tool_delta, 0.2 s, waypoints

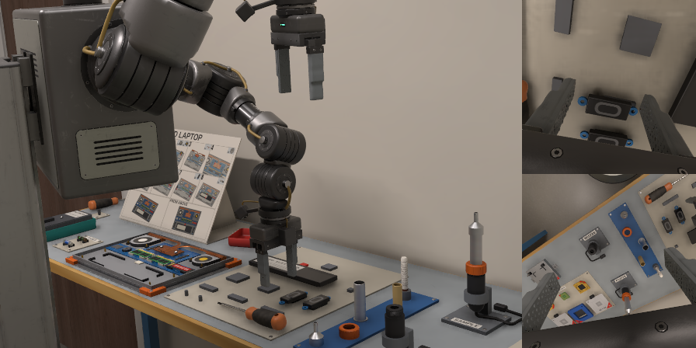R 54 165 1310, 0 100 0, -39 0 92, 110. L 0 599 1605, 0 100 0, 74 0 68, 68. Base. Camera 1457, -1 23 97, 100 6 0

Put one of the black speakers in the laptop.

R500500500 L459506504500500500500 B500500500
